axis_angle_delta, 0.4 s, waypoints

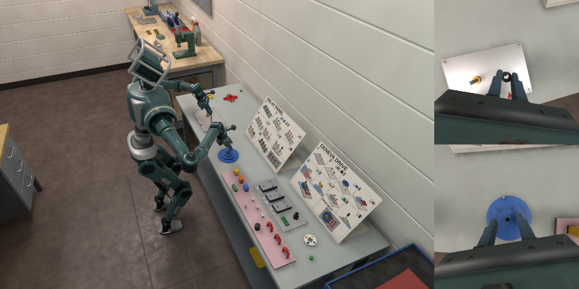R 416 -303 78, 40 9 -91, 23 -97 0, 42. L 428 50 100, 38 -18 -91, -43 -90 -1, 19. Base. Camera -117 -1519 1270, 26 70 -66, 93 -36 -1

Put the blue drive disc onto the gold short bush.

right position: -0.1 0.1 -2.5; rotation: 0.76 -0.65 0.01 0.5; gripper: 3.2
left position: 0.3 -0.1 -1.4; gripper: 0.0
base: 0.0 0.0 0.0
